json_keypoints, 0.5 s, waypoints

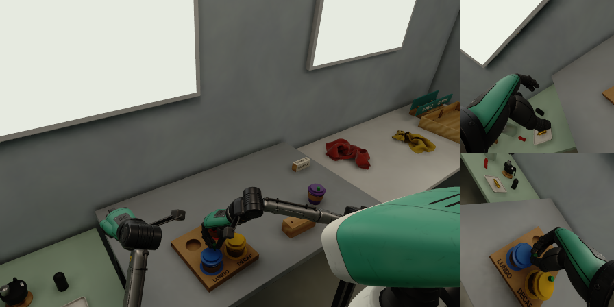R 513 32 107, 0 -1 -100, 87 49 -1, 4, tips 15 38 125, 23 57 125, 6 58 125, -10 44 56, -22 42 51. L 588 262 211, 34 3 -94, -94 -7 -34, 80, tips 15 1 124, 24 -94 125, 7 -94 125, -10 -40 66, -22 -39 59. Base. Camera -44 382 852, 69 -49 -54, -56 -82 3
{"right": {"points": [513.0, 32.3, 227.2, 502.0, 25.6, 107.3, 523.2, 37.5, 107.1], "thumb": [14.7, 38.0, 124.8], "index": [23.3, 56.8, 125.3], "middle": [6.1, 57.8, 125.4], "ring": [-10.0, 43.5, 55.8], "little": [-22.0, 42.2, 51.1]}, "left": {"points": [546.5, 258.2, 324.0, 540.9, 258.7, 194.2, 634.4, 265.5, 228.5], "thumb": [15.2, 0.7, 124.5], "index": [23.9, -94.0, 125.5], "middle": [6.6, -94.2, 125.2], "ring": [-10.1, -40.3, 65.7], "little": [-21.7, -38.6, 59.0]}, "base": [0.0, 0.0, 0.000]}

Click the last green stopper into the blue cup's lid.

{"right": {"points": [511.7, 32.1, 212.4, 502.7, 26.6, 92.5, 520.1, 36.4, 92.4], "thumb": [14.2, 46.3, 122.4], "index": [22.6, 53.4, 124.2], "middle": [5.9, 52.7, 123.3], "ring": [-10.1, 43.7, 55.5], "little": [-21.6, 42.2, 51.1]}, "left": {"points": [546.7, 258.1, 324.0, 541.0, 258.6, 194.2, 634.5, 265.4, 228.5], "thumb": [15.3, 0.6, 124.5], "index": [23.9, -94.0, 125.4], "middle": [6.6, -94.4, 125.2], "ring": [-10.2, -40.4, 65.3], "little": [-21.2, -38.5, 58.9]}, "base": [0.1, 0.1, 0.000]}
